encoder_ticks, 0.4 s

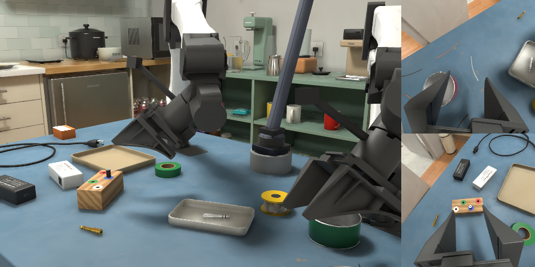R joints 61 30 85 81 135 -68, 356 -77 910, 53 -52 -67, -70 -71 0, 60. L joints -31 -43 154 35 61 120, 309 313 885, 66 -18 -73, -52 -81 -27, 75. Camera 713 602 1108, -61 -75 -25, -77 63 -1
2741,2394,3011,2973,3589,1277,60,1698,1563,3805,2448,2739,3413,75

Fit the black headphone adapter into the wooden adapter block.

done
